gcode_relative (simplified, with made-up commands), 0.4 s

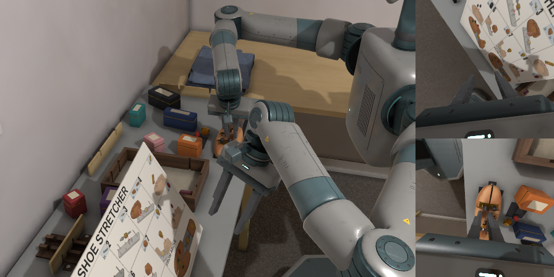R 449 -215 73, -10 -39 -91, 97 -25 0, 17. L 503 313 192, 30 5 -95, 75 -63 20, 60. Base. Camera 582 1069 905, -4 -83 -55, -100 3 2

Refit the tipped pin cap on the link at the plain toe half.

T1 G91 G1 X-0.6 Y0.3 Z-8.4
